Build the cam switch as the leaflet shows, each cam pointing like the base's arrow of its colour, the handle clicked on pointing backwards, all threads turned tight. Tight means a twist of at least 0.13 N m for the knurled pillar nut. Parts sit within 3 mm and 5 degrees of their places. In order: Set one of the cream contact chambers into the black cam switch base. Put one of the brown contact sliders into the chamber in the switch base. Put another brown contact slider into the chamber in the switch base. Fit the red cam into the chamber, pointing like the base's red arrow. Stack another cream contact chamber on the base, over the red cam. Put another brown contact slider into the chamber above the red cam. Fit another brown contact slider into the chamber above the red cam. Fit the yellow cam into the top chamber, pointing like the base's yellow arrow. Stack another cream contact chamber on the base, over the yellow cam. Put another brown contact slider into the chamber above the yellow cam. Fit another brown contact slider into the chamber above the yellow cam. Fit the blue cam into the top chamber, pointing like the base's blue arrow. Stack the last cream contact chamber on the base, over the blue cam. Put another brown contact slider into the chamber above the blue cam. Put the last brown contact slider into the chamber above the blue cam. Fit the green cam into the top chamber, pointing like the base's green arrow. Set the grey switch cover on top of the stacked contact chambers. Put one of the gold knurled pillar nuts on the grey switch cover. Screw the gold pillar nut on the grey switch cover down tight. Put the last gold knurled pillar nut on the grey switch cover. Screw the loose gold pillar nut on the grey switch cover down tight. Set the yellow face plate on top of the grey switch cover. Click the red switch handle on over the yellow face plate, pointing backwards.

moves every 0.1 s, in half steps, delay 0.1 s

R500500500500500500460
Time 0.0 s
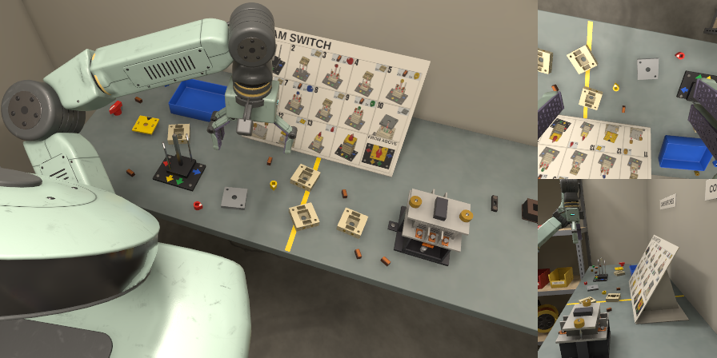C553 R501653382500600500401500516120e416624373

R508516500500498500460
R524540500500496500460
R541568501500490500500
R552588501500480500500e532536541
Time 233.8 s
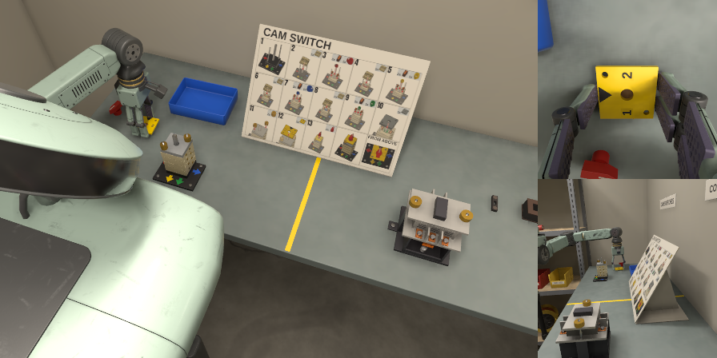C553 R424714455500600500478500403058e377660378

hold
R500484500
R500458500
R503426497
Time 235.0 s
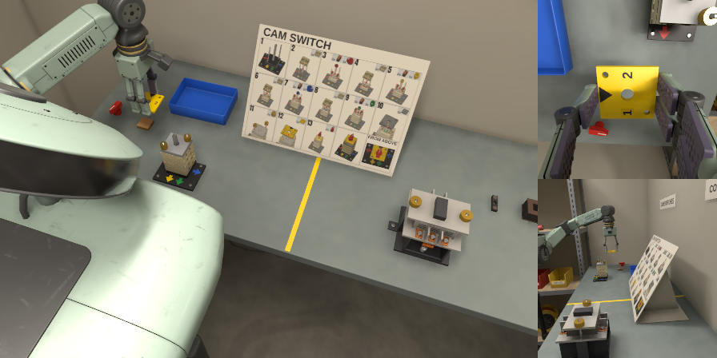C553 R437678439500600501472501404058e379642374

R573502407497506500500
R564508421
R548514440
R529516463
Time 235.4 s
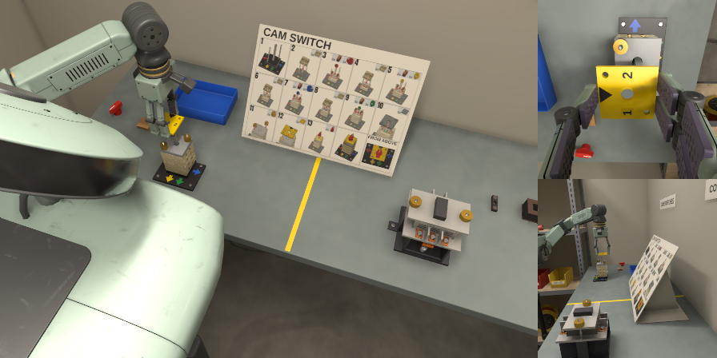C553 R450678422499600501468500405058e379639371

hold
R503504497
hold
hold
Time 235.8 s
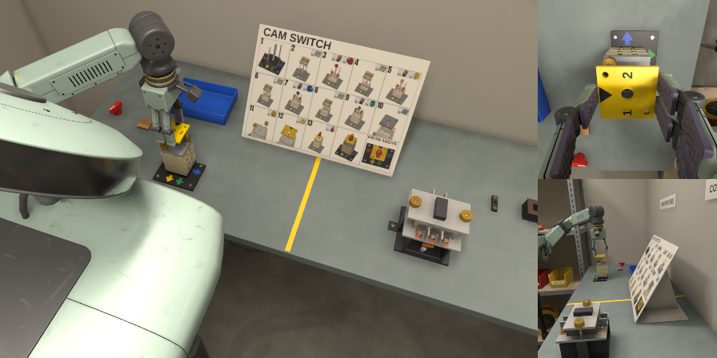C553 R453680418500600500469500405058e379639371

R500508500
R500514500
R500518500
R500520500
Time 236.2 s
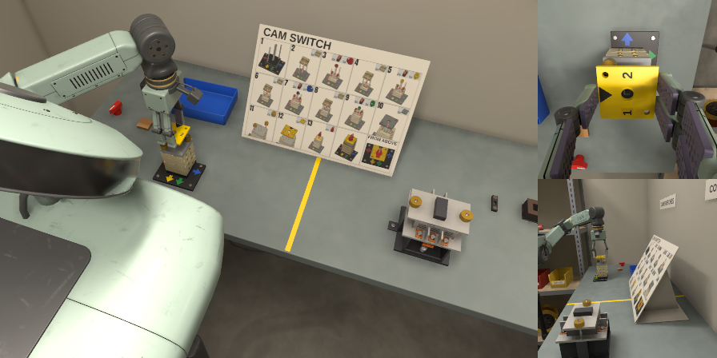C553 R453682418500600500469500405058e379640371

R500520500
R500520500
R500516500
R500512500
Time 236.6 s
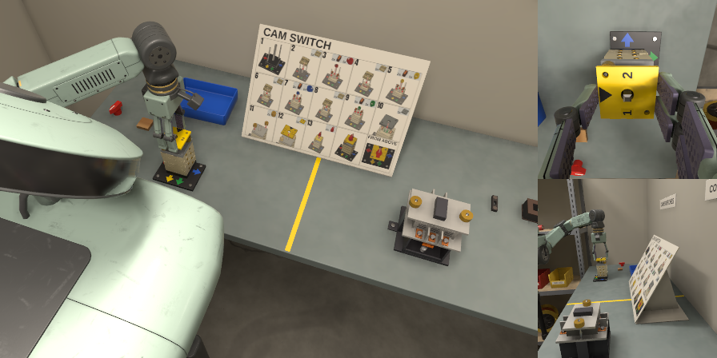C553 R453686418500600500469500405058e378641371

R500506500
hold
hold
R500502500500500500510
R500502500501500499508
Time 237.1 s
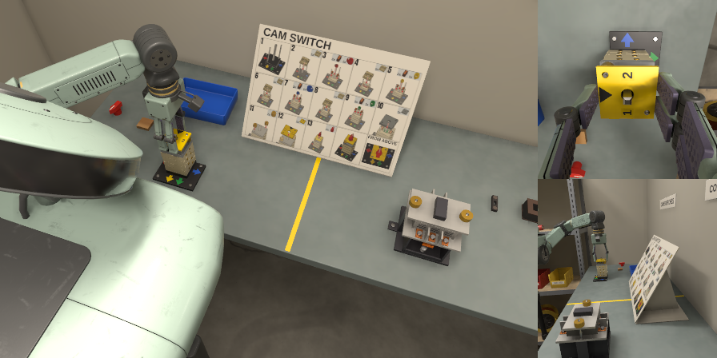C553 R453687418500600500469500405058e378642372

hold
hold
R500484500
R500458500
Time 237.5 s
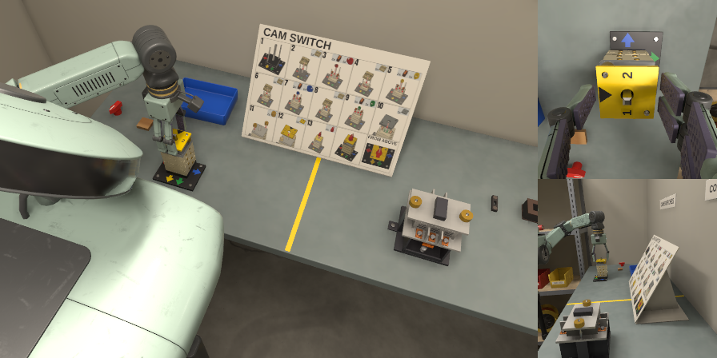C553 R453687418500600500469500405066e377642371

R494428505500496500460
R486406515499488501500
R466422534499472501500
R442464558500454500500e505472482
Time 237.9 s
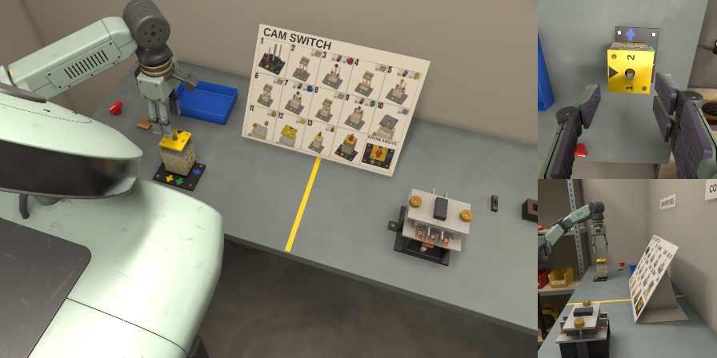C553 R451672420500600500474500403052e379637371

R422510575500440500500
R420540578500434500500
R420556578501432501500
R423560572501434501500
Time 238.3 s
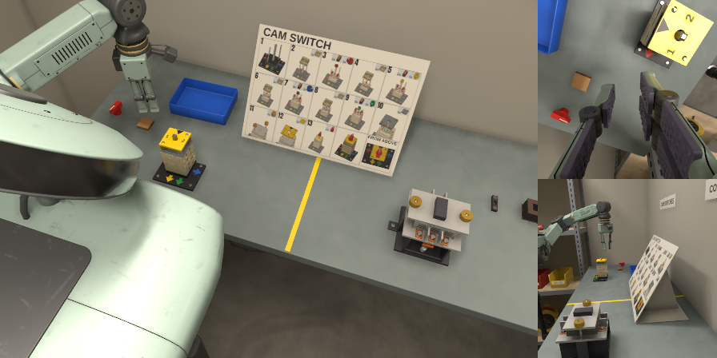C553 R436674435500600499515499401026e380634368

R421562574501432501500
R421562577501432501500
R422562575501432501500
R421562577501432501500
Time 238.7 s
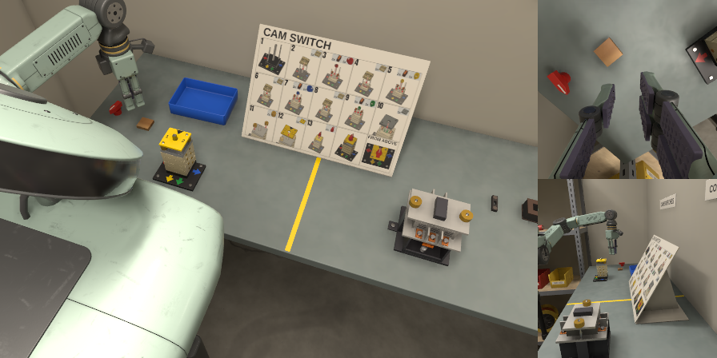C553 R420687450500600499559499419026e379637370

R424562574503438500500
R425564573501448501500
R439560561503466503500
R457554544503482503500
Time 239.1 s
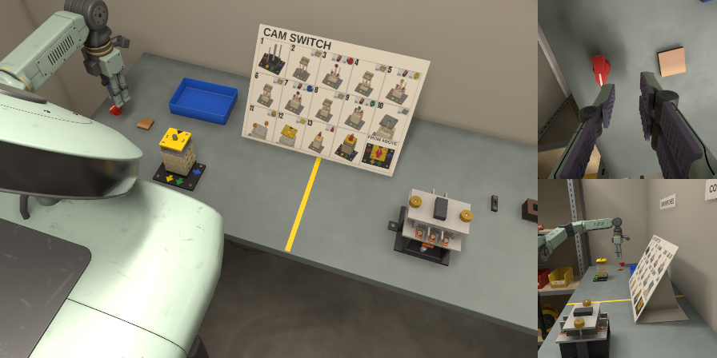C553 R405699465501600499586499449026e381643377

R473538527501492501500
R488520511
R497506503
hold
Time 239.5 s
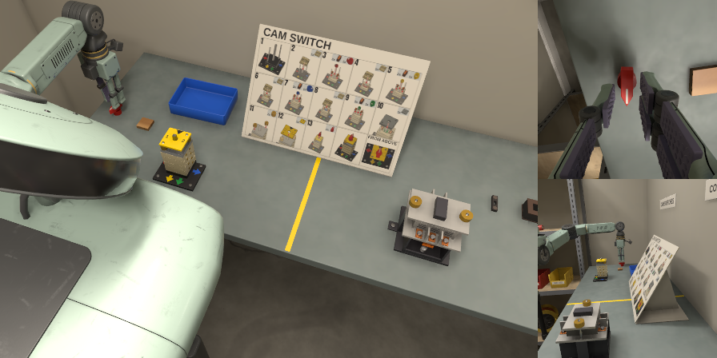C553 R400705470500600499589499454026e382648382

hold
R501512501
R501522501
R501528501
R500524500
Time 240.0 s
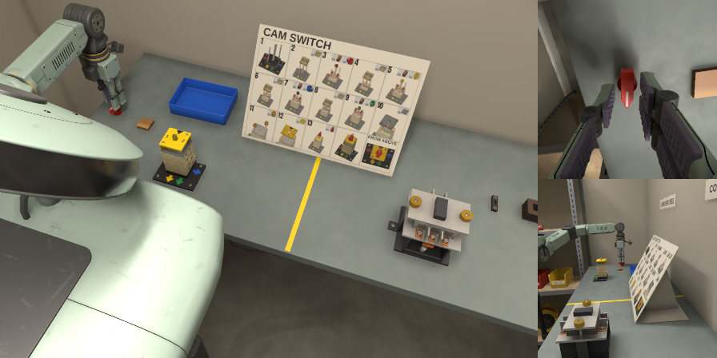C553 R400708470500600499589500454026e382649382

R500516500
R500510500501500499474
hold
hold
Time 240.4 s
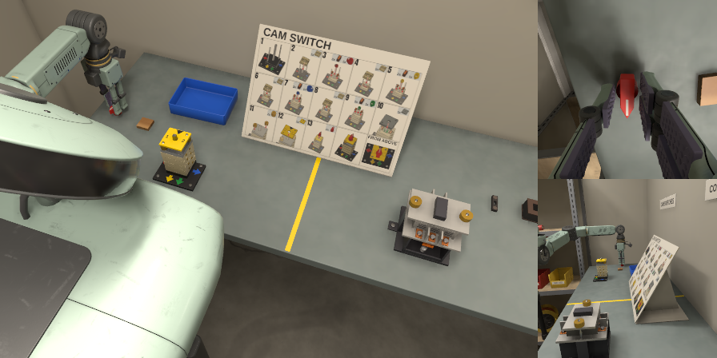C553 R401711470500600500589500454025e381651382

hold
hold
hold
hold
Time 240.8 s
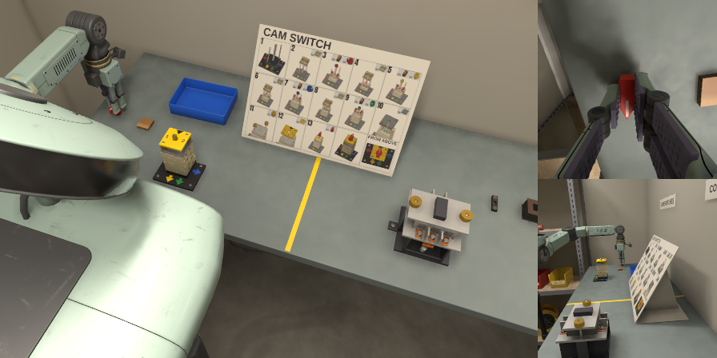C553 R401711470501600500589500454013e381651381

hold
R500494500
R505470493500504500500
R514442485500512500500
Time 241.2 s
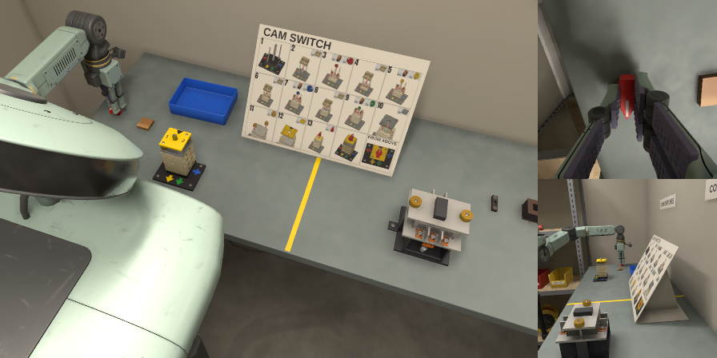C553 R401711470501600500589500454013e381651381

R534426466500540503500
R554428449499572501500
R561442442499594501500
R558454442499604499500
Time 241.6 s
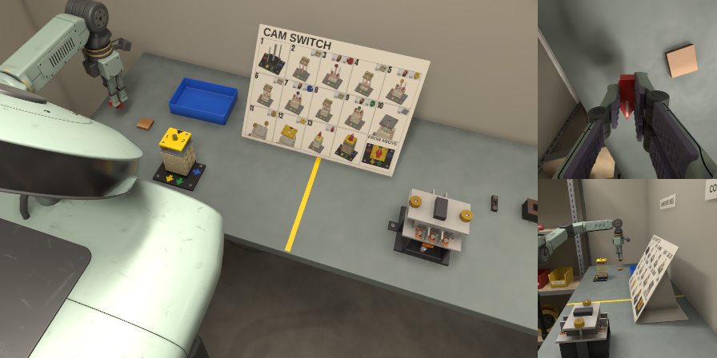C553 R407698464499600501573501432013e381644377

R557460443499608499500
R557464446497608500500
R557464446497608500500
R558464445497608500500
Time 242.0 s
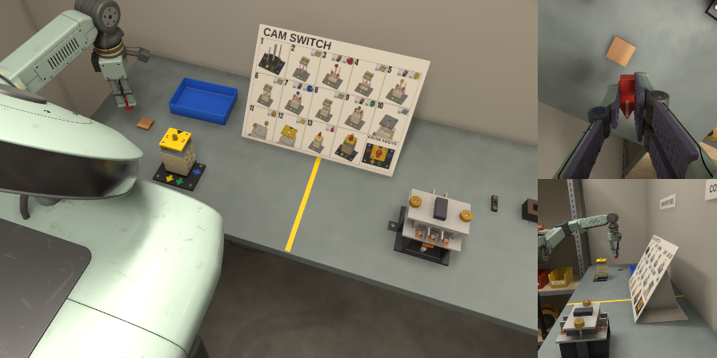C553 R418689452499600501508501400013e378642372

R555464445499604499500
R557464446499606499500
R557464446497608500500e503488497
R557464446497606500500e507476496
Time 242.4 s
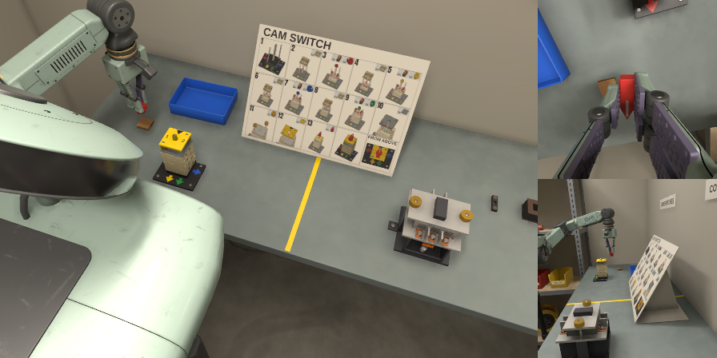C553 R430681441500600501438501422013e377643371

R558462445499608501500e506488503
R557464443500604500500e507490505
R565468438499602499500e510482505
R570478434497590500500e511488512
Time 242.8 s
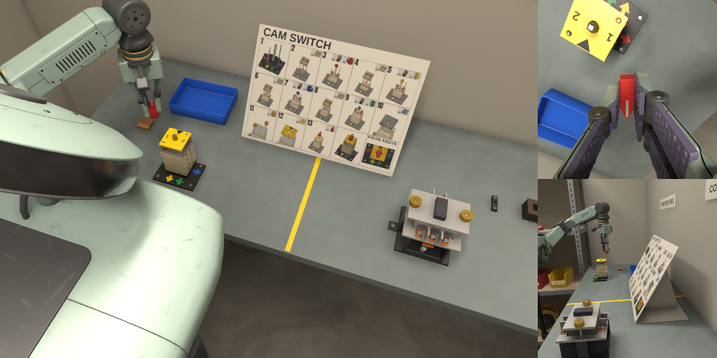C553 R442674430499600501401500486013e378640371

R555504448497560500500e506506516
R534530466499530499500
R516530485499510499500
hold
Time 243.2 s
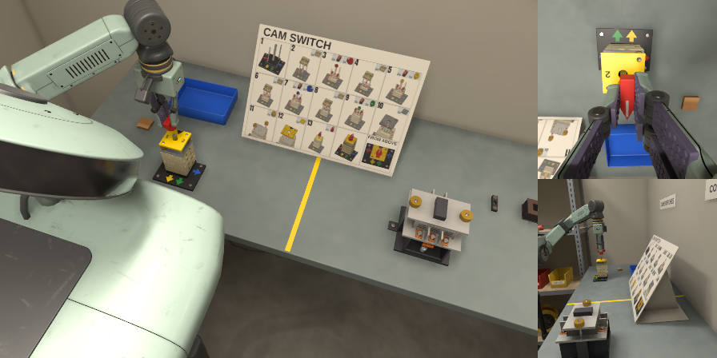C553 R453674419500600500405499531013e380639373

hold
hold
R497506500
R496512498
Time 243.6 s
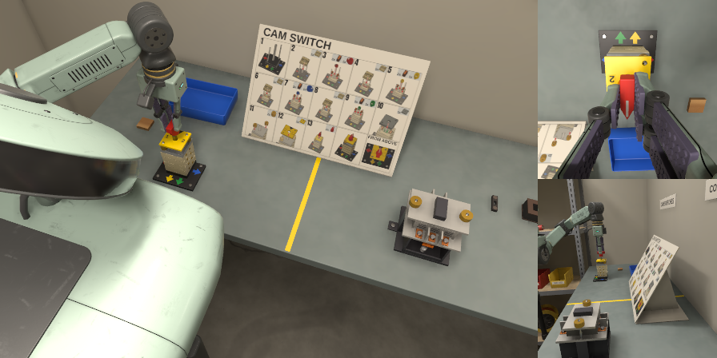C553 R453676418500600500405500532013e380640373

R497516500
R499518501
R500518500
R500518500
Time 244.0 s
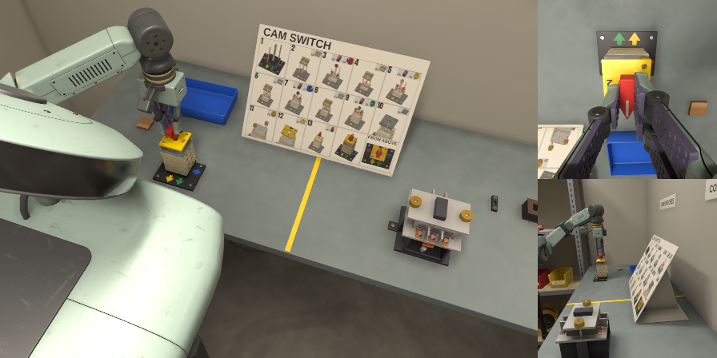C553 R453679418500600500405500532013e379642373

R500518500
R500518500
R500520500
R500524500
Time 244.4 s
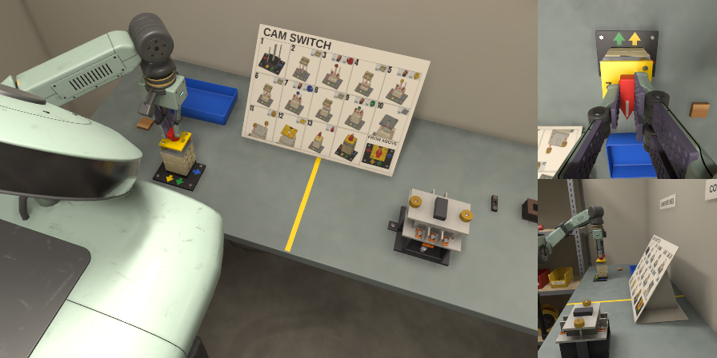C553 R453681418500600501405500532013e378643373

hold
hold
R499516501
R499508501
